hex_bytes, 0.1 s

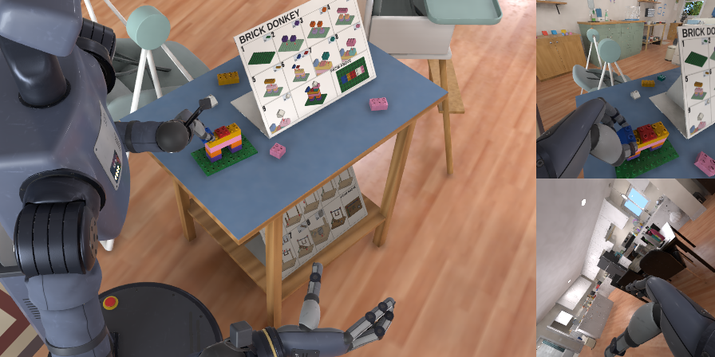R 117 783 435, 51 -7 86, 86 5 -51, 96, tips 15 -12 123, 21 106 124, 4 106 125, -13 107 122, -28 104 102. L -171 1107 1074, 50 81 31, 52 1 -86, 15, tips 16 -25 124, 15 -64 126, 7 -45 63, -10 -43 56, -22 -42 50. Base. Camera 1936, -1 77 64, 100 1 0

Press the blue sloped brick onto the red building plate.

8008008008008008000008008008008008008008008008008008008008008008007EF801809800800800FF3800800800800800800800800800800800800800800800800800800
